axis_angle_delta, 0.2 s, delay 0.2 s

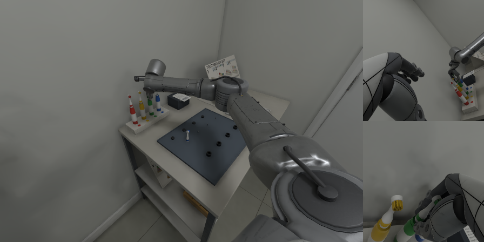R 871 -295 155, 12 8 -99, 95 -29 9, 4, tips 16 38 134, 25 65 137, 6 50 130, -11 46 60. L 561 226 369, 42 -51 -75, -44 61 -66, 104, tips 9 10 133, 25 -112 135, 6 -113 135, -11 -113 131. Base. Head -32 37. Camera 130 -46 559, 67 -42 -61, -53 -85 0

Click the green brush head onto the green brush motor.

right position: 0.0 0.0 0.0; gripper: 3.0; thumb: -0.2 -1.1 0.0; index: 0.0 0.9 -0.2; middle: 0.1 2.2 0.4; ring: 0.0 -0.1 0.8
left position: 0.0 0.0 0.0; thumb: 0.0 0.0 0.0; index: 0.0 0.0 0.0; middle: 0.0 0.0 0.0
base: 0.0 0.0 0.0
head: 0.1 0.0
